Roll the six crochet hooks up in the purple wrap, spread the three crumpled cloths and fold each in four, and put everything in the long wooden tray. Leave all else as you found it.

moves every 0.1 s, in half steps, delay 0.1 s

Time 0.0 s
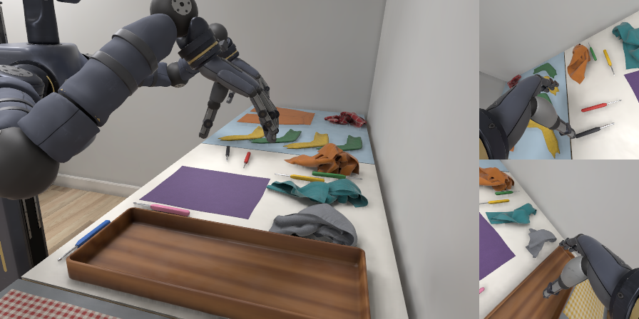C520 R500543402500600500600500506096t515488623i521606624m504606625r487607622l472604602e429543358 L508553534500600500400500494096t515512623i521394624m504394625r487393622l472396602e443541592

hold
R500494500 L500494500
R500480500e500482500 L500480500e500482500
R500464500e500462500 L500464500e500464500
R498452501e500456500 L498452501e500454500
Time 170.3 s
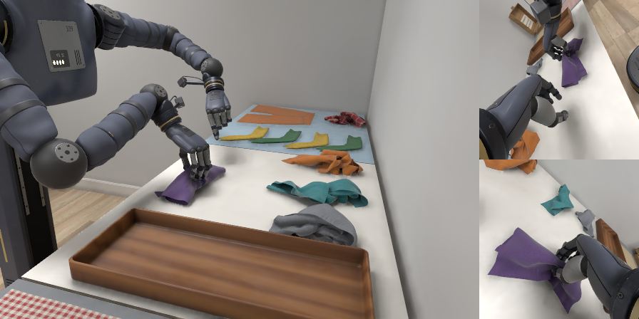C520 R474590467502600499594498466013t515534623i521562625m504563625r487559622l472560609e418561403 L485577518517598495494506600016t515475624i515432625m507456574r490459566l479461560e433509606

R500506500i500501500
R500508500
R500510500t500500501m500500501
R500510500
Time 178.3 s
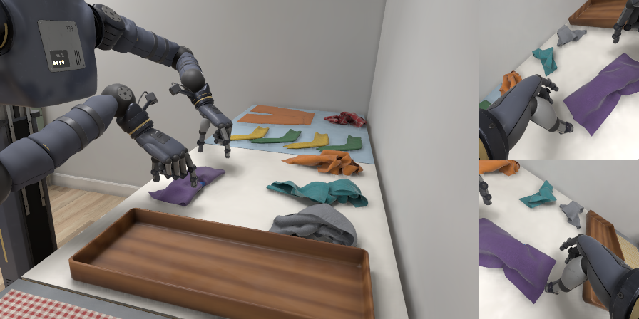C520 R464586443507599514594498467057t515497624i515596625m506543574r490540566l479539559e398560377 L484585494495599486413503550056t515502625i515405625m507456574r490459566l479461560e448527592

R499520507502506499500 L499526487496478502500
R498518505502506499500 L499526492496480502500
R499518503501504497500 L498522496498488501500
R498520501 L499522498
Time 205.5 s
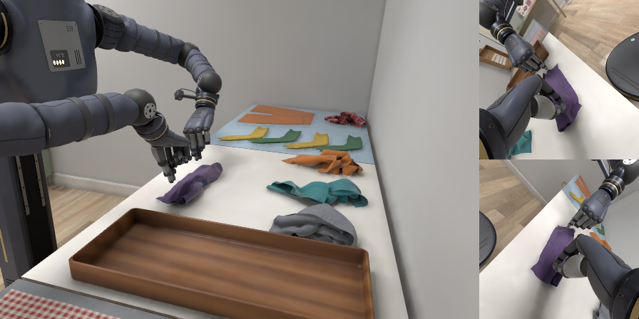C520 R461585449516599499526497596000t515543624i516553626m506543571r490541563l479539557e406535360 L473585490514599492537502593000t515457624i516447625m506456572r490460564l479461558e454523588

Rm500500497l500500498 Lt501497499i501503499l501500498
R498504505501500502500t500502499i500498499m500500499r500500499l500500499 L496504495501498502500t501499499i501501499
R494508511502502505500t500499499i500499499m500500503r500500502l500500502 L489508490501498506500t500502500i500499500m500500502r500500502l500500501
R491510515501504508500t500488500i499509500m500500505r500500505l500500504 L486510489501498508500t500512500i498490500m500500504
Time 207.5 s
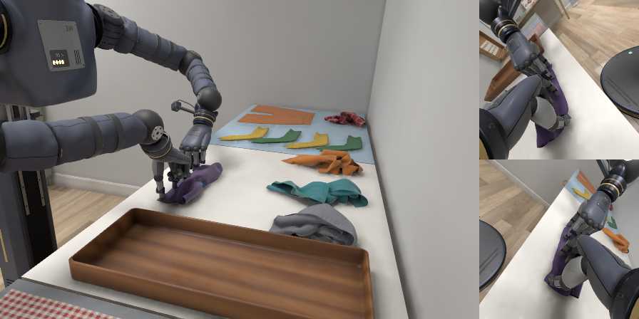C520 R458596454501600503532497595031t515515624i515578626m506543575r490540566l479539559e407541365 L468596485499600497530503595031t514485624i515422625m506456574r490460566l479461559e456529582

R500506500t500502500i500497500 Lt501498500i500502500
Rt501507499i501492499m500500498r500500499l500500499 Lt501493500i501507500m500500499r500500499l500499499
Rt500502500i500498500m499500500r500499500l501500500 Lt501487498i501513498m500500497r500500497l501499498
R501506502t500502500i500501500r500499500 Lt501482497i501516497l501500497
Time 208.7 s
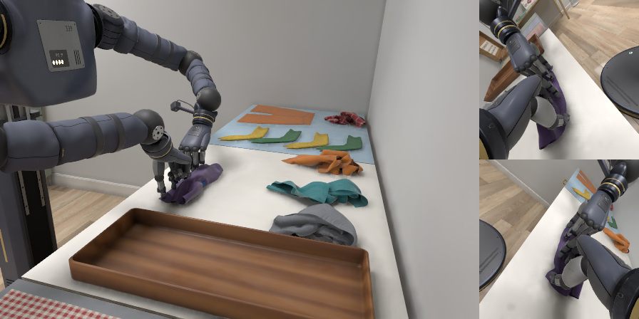C520 R458596455501600502532497595023t515520624i515574625m506543574r490540566l479539559e408541365 L467596485499600497530503595025t515482624i515426625m506456574r490460566l478461559e457530582

R499506503t500501500i500499500m500501500r500500499 L501506502t500499500
Rr499500500 Lt500499500
Rt500501500r500500501 Lt500498500
Ri499499500 Li500501500
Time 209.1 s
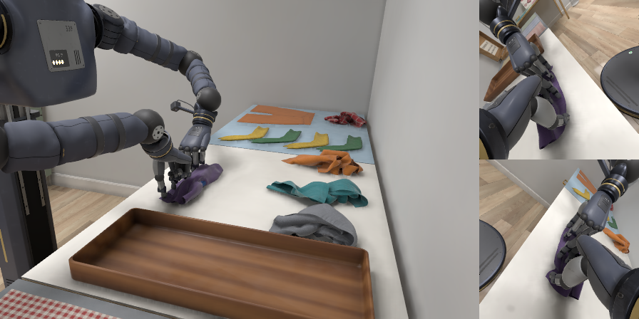C520 R458596455501600502532497595023t515520624i515572625m506544574r490540566l479539559e408541365 L467596485499600497530503595024t515481624i515428625m506456574r490460566l478461559e457530582

Rt500504500i500496500r500500499 L500506500t500497500i500502500
Rt501510499i501490498m500500497r500500497l500500498 Lt501491499i501508499m500500498r500500498l501500499
R501506502t502517497i502484496 Lt501484497i501514497m500500497r500500497l501500497
Rt502516497i502486496m500500497r500500497l501500497 Lt502482496i502516496m500500497
R500504500t501508499i501493499m500500497r500500497 Lt500503501i499495501m500500502r500500502l500500501
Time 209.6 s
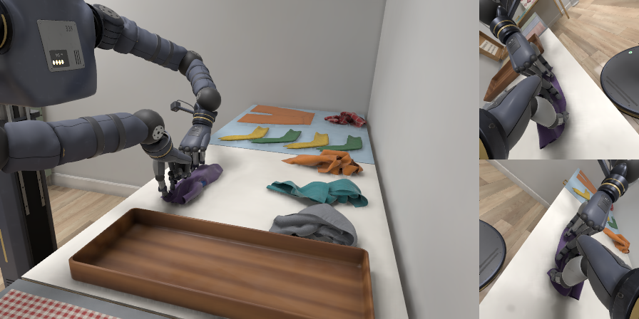C520 R458597455501600502531497595005t516532622i517560623m506544572r490540564l479539558e408542366 L467597485499600497530503595009t515471623i516438623m506456572r490460564l479461558e457530582

Rt499500501i499501502m500500497r500500497l501501497 Lt499511503m500500502r500500502l500500502
Rt499496502i499504503m500500497r500500497 Lt498515504m500500502
Rm500500497r500500497l500500498 Lt499513502m500500501r500500501l500500501
L501506502t500505501i500501500
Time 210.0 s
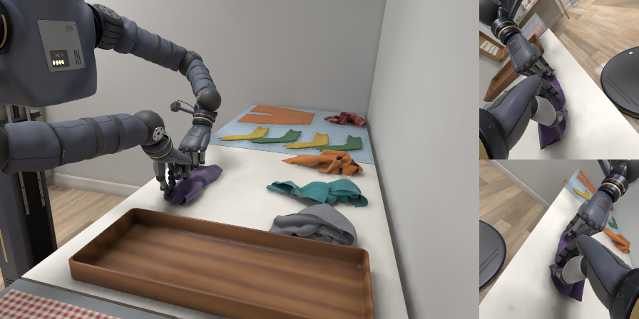C520 R458597455501600503531497595001t516536622i516559624m506544568r490540560l479540554e408542366 L467596484499600497530503595017t515475624i515430625m506456574r490460565l479461559e457530582

Rt499494501i499504500m500500501r500500501l500499501 L500506500
R501502502t500491502i499507501m500500502r500499503l500500504
Rt500490502i499509501m500498505r500501505l500500503
Rt499491502m500498504l500500502 Lt500501500
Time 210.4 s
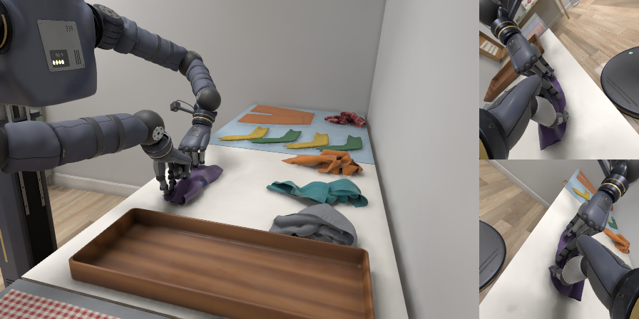C520 R458596456501600503531497595008t515531623i516565625m506544569r490540562l479539557e408542366 L467596484499600497530503595017t515476625i515432625m506457574r490460566l479461560e457530581

Rt499492501m500499504r500501503l500500502
Rt499492501 Lt501500500
Rt500493501r500500502l500500502
Rt500500501i500498500m500501501 Li500499500
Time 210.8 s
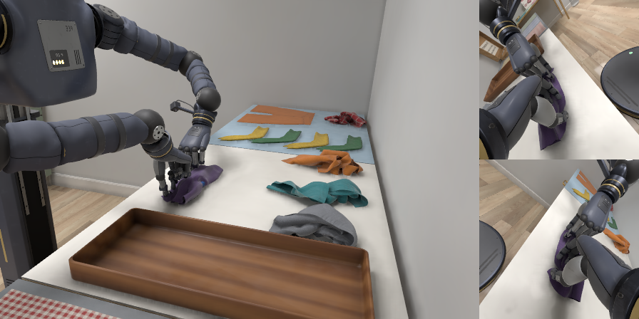C520 R458596456501600503531497595014t515526624i515569625m507542573r490541565l479539559e408542366 L467596484499600497530503595017t515476624i515432625m506457574r490460566l479461560e457530581

Rt501508499i501492498m500501500r500500499l501500500 L500506500t501494499i500504499m500500499r500500499l500500499
Rt501515497i501486497m500500497r500500497l501500497 Lt501488498i501510498m500500497r500500497l500500497
R500506500t500501500i499500500m500501501r499500500l500500501 Lt502482496i502516496l501500497
Rt500494501l500500501 Lm500500497r500500497
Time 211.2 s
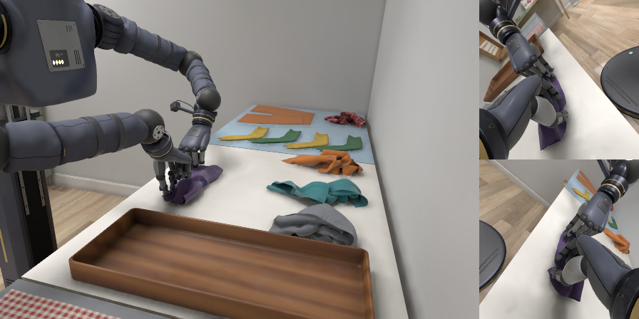C520 R458597455501600503531497595001t516535623i516559623m507543572r491541564l479539558e408542366 L467597484499600497530503595007t515469623i516437624m506457572r490460564l479461558e457530581

Rt499489502m500500502r500500502 Lt500507502i499493502m500500503r500500502l500500502
Rt500490502 Lt499514504m500500502l500500502
Rt499491502 Lt498517504i498488503
Lt499514502i499496501m500500501l500500501
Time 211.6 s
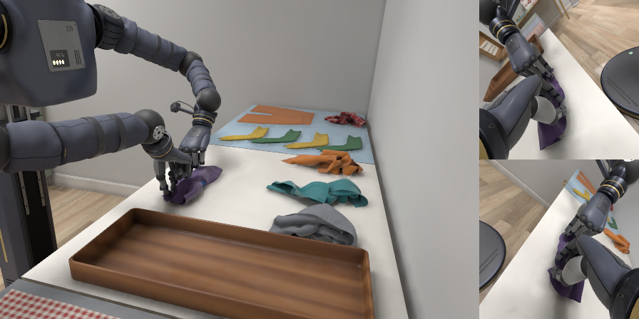C520 R458596456501600503531497595011t515528624i515566625m507543574r490541566l479539559e408542366 L467596484499600497530503595009t516469624i516434625m506457573r491460565l479461559e457530581

Lt499511502l500500501
R502506499t500501500i500499500 Lt500500501
Rt501510498i501493498m500500499r500500499l500500499 Lt501491499i501505499m500500499l500500499
Rt500503500i500499500m499500501r499500500l500500501 L502506499t501484496i501511497m500500497r500500498l500500497
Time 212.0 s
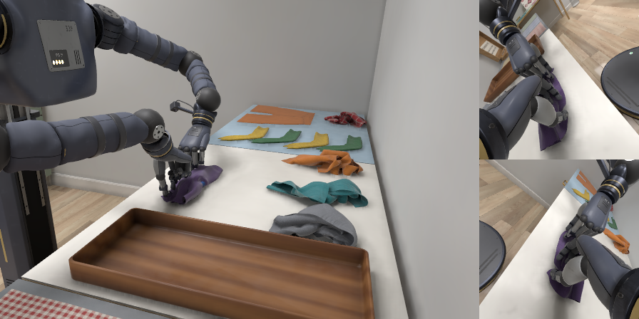C520 R458596456501600503531497595011t515528624i515564625m507543574r490541566l479539559e408542366 L467596484499600497530503595012t515473625i515434625m506457574r490460565l479461559e457530581

Rt501505499i501497500m499500500l501500500 Lt502481495i502515496r500500497l501500497
Rt500497501i500503501m500500501r500500501l500500501 Lt500504501i499498501m500500501r500500501l500500501
Rt500502500i500498500r501500500l500500499 Lt499512503l500500502
Rt499497501i499502501l500499500 Lt498516504i498491503r500500502
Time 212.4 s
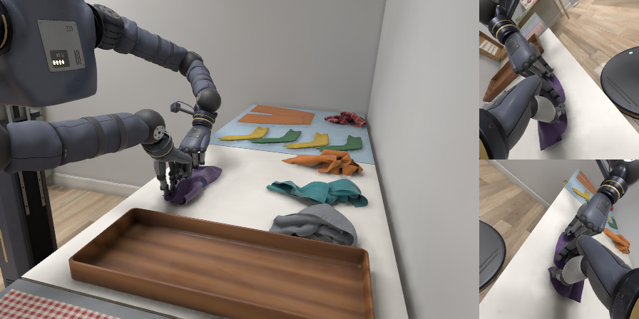C520 R459596456501600503531497595006t515532624i516563625m506543574r490540566l479539560e408542366 L467597484499600497530503595000t516461622i516442624m507457572r491460564l479461558e457530581

Rl501500500 Lt499513502i499494501l500500501
Rt500499500i500499500 Lt500505501i500500501
R501506502t501506499i501492498m500501499r499500499l500501499 L501506502t500502501i500502500
Rt501512497i502486496m500500497r499500497l500500497 Lt500499500i500503499
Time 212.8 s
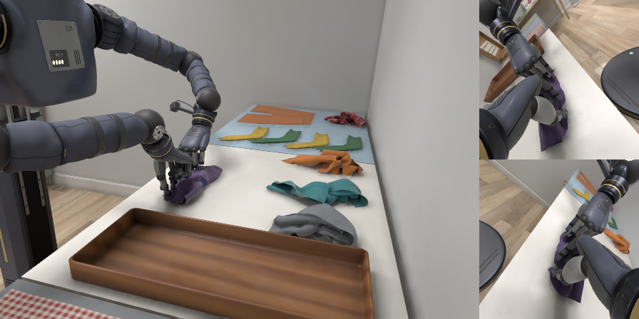C520 R459596456501600503531497595005t515532624i516562625m507543574r491540566l479539559e408542366 L467596484499600497530503595010t515471624i515436626m507457574r491460566l478461559e457530581

R501504502t502516495i503485494 L500506500t500491498i501509497m500500499l501500499
Rt499496501i499504501m500500501r500500501l500500501 Lt501484496i502514496m500500497r500500497l501500497
Rt500499501i500501501m500500501r500500501l500500501 L499506498t502481495i503516495
Rt500505499i500494499m500500498r500501498l500501499 Lt502487496m500500497r500500497
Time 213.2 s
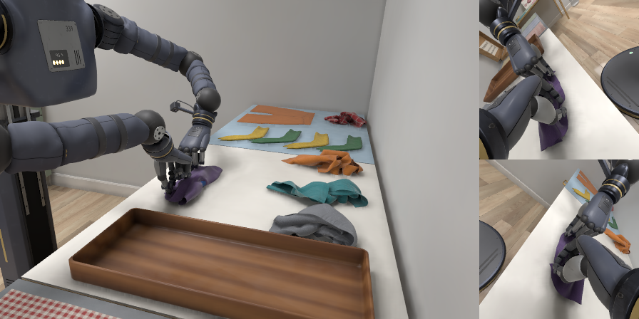C520 R459597456501600503531497595000t516540622i517556623m507543573r490540564l479539558e408542366 L467597484499600497530503595000t515461622i517446623m507457572r491460564l479461558e457530581

Rt501510497i502488496r500500497 Lt501491497i501508497m500500497r500500497l501500498
Rt501510496i502488495m500500497r500500497l501501497 Lt501490496i501510496m500500497l501499498
R501502502t501511496m500500497r500500497l501501498 Lt501489496m500500497r500500497l500499498
R502502504i502489496m500500497l501501498 L499502498m500500497r499500497l500500498
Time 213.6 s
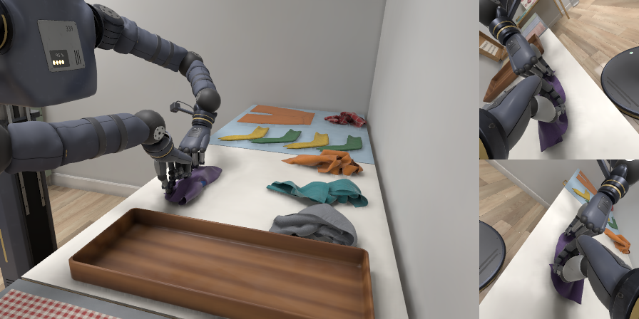C520 R459597456501600503531497595000t516541622i517554624m507543570r490541562l479540556e408542366 L467597483499600497530503595000t515460622i517446623m507456569r491460561l480460555e457530581

Rm500500497r500500497l500500498 Li502511496m500500497l500500498
Rm500500497r500501497l500500498 L499502498m500500497r500499498l500500498
Ri502488495m500500497l500500498 L499502498m500500497r500499498l500499498
Rm500500497r500501498l500501498 Lt502488496m500499498
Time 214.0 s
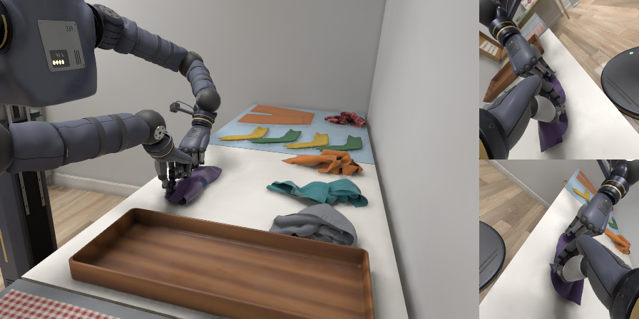C520 R459597457501600503531497595000t516541622i517554624m507544566r490541558l479541553e409542366 L467597483499600497530503595000t515460622i517446624m507456565r490460558l479460553e457530581

Rm500501498r500501498 Lm500499498r500499499l500499499
Rm500501498 Ll500499499
Rr500501499 Lr500498499
Rl500500499 Li502512495
R502500499 L500500500
R502496499 L500496500r499499499
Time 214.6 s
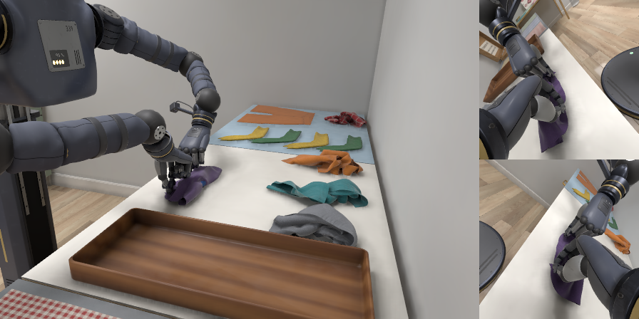C520 R459597457501600503531497595000t516541622i517554624m507545563r490543556l478542551e409542366 L467597483499600497530503595000t515460623i517446624m507455563r490458556l478459551e457530581

R501490497 L501490502
R501484497502498499500 L503484503
R502482495 L503482503
R504480494 L505480502
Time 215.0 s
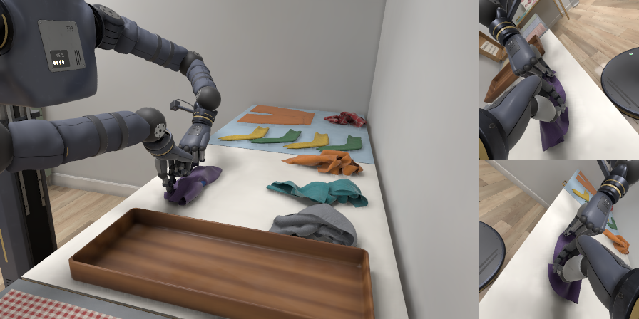C520 R459594456501600503531496595000t516541622i517554624m507545563r490543556l478542551e409541366 L467594484499600497530503595000t515460623i517446624m507455563r490457556l478459551e457529581

R506476493500498500500 L508476503
R508470492502498504500 L512470503500500504500
R512464488501500506500 L517464504501500506500
R518460486501500506500 L523460503502500505500
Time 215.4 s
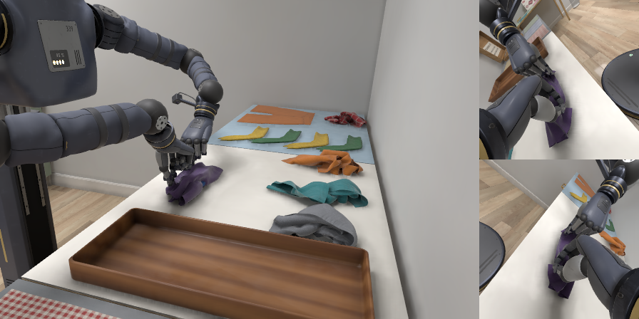C520 R461588454499600504530497595000t516541622i517554624m507545563r490543556l478542551e410537364 L470587484497600497530504595000t515460623i517446624m507455563r490457556l478459551e458527582

R524458485502500505500 L527460501502500505500
R524462485502500505500i501490496 L528462499502500505500
R527466486502500505500 L531466495502500505500e518484486
R529472487501500506500t500498502i499502502m499499512r500498510l501497509 L533472494501500508500e519484483
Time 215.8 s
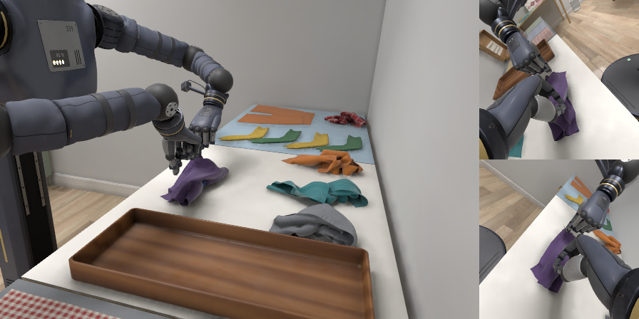C520 R465580451495600505530496595000t515542622i517552623m507545563r490543556l478542551e413533364 L475580484493600498530504595000t515460623i517446624m507455563r490457556l478459551e461524580

R533476486501500508500 L534476494501500508500e517492479
R536480487503500507500t500499502i500500502 L538478492502500505500
R538482488502500505500t500502501i500497500 L540480491502500505500
R539482485501500506500t500501500 L539484489502500505500
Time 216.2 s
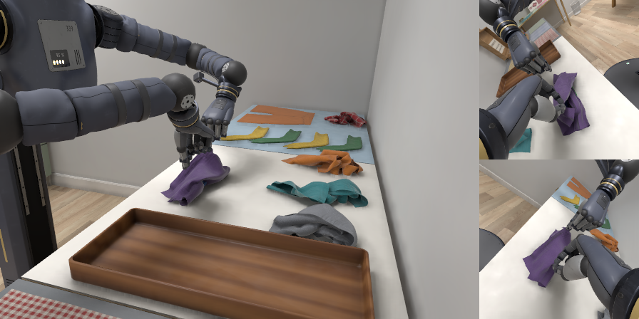C520 R474574448489599507530496595000t515540624i516554626m506543575r490541566l479538559e417531366 L484574483487599500530504595000t515460623i517446624m507455563r490457556l478459551e465522575

R526490491t501508498i502491497m500500498r500500499l500501499 L527490492502500504500
R510498498t502513495i503487495m500500497r500500497l501500497
Rt501505499i501495499l501500497
Rm500500497r500500497l501500497
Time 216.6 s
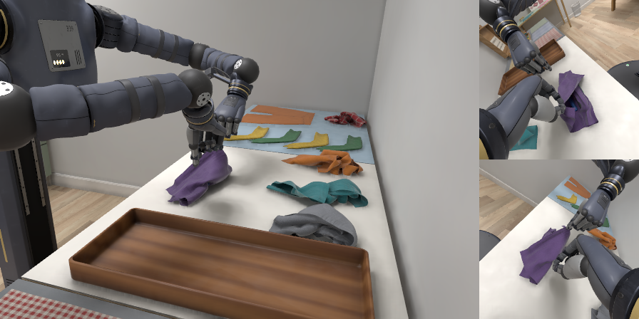C520 R477573447487599507530497595000t515542624i518552626m506544572r490541564l479539558e419530368 L488573482485599501530504595000t515460623i517446624m507455563r490457556l478459551e466522572

Rm500500497r500500497 L500500500
Rt500505498i500494498m500500497
R500500500i500495498r499501498l500501499
hold
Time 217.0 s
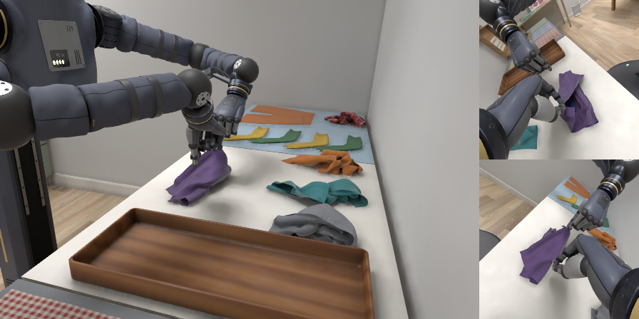C520 R477573447488599507530497595000t514541625i517551626m506544569r490541561l479539555e419530368 L488573482486599501530504595000t515460623i517446624m507455563r490457556l478459551e466522572

Rt501505498
Ri501496499
hold
Rt501504499
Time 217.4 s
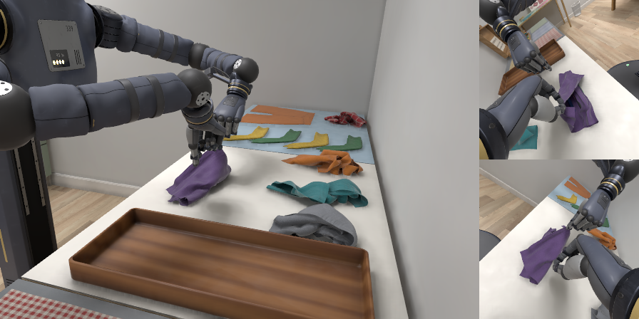C520 R477573447488599507530497595000t514541624i517552626m506544569r490541560l479540555e419530368 L487573482486599501530504595000t515460623i517446624m507455563r490457556l478459551e466522572

R496500502
R478506514498500496500t500501499i500499499m500500501r500500501l500500501
R459514527497500493500t501498499i500503500m500500504r500500502l500499502
R453518532497502493500t500488500i498514500m500500505r500501504l501498503
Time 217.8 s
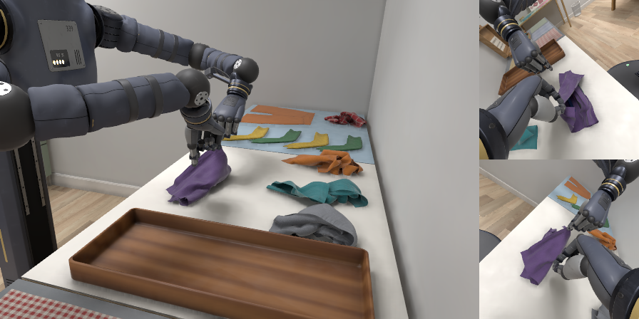C520 R474574449490599506530497595000t514539624i517551625m506543569r490541561l479540555e417531367 L488573482486599501530504595000t515460623i517446624m507455563r490457556l478459551e466522572

R455518531499502492500t500498500i499508501m500500505l501499503
R462520528498502490500t500492500i498512499r500500502l500500502
R467520525498500490500t500498500i499504499m500500501r500499501
R472522521499500492500t500489500i499511500r500499501l500500501
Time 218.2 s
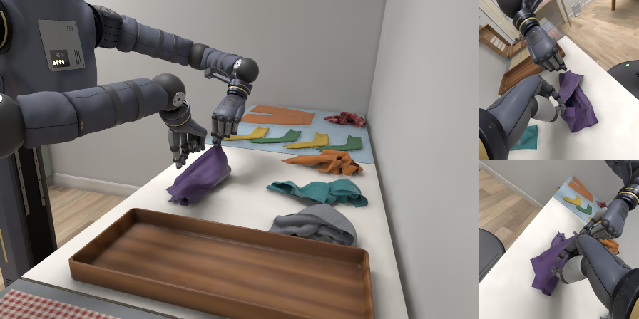C520 R465578455496600504531497595005t514532624i516561626m506544575r490542564l479539558e414534366 L487573482486599501530504595000t515460623i517446624m507455563r490457556l478459551e466522572

R478524519497502493500t500486500i499514500
R485526515r500499501
R489528514
R491532510
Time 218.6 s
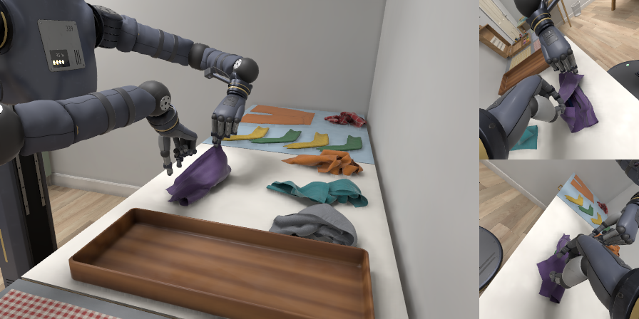C520 R461584459501600503532497595025t514519624i515575625m506543575r490541565l479539559e413538367 L487573482486599501530504595000t515460623i517446624m507455563r490457556l478459551e466522572

R493532510i500501500
R497530508
R498526505
R496524502t501501500
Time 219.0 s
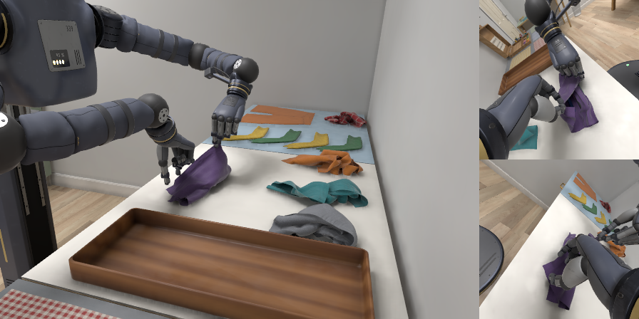C520 R460591461501600503532497595028t514517624i515576625m506543575r490540566l479539559e412541369 L487573482486599501530504595000t515460623i517446624m507455563r490457556l478459551e466522572

R498520501
R500516500
R500516500i500499500e500500500
R500514500
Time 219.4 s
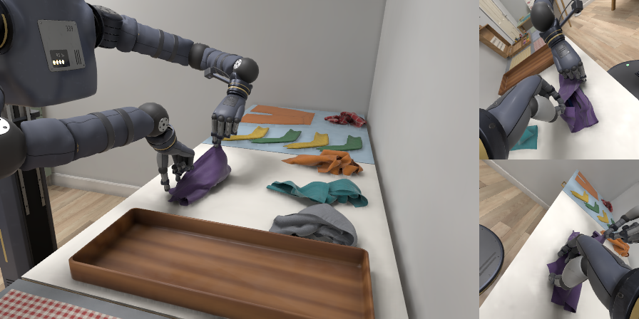C520 R459595461501600503532497595027t515518624i515576625m506543575r490540566l479539559e411542369 L487573482486599501530504595000t515460623i517446624m507455563r490457556l478459551e466522572

R502510499
R500506500
hold
hold
